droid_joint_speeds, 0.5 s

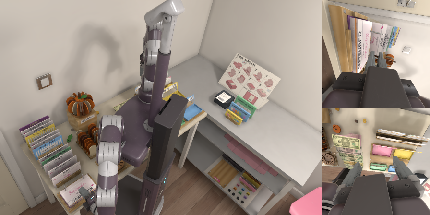R joints 58 6 13 129 0 32 -59, 204 -421 372, 0 0 -100, 1 -100 0, 94. L joints 120 83 34 74 -135 -70 81, 131 359 104, 93 -30 -23, 21 -9 97, 12. Torso joints 886. Base. Camera -369 819 1434, 22 -67 -71, -89 -44 13

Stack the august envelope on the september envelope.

[0.00, 0.00, 0.00, 0.00, 0.00, 0.00, 0.00, 0.00, -0.75, -1.05, 0.65, 0.90, 1.61, 0.06, -1.25, 0.87, 0.000, 0.000, 0.000, 0.000]
